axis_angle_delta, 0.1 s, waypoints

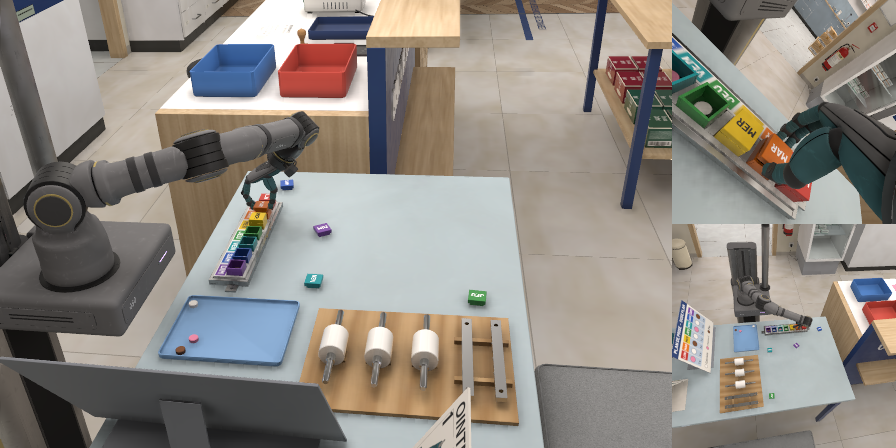R 321 372 889, 0 0 -100, -100 3 0, 28, tips 13 20 104, 19 60 105, 4 61 105. Base. Camera 749 -1008 1682, -15 84 -51, 99 15 -5

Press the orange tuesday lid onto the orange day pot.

position: 0.1 -0.1 -0.4; rotation: 0.47 -0.23 -0.85 0.2; gripper: 1.3; thumb: 0.3 2.6 -0.9; index: -0.1 -2.0 -0.6; middle: 0.0 -1.0 -0.3
base: 0.1 0.0 0.0
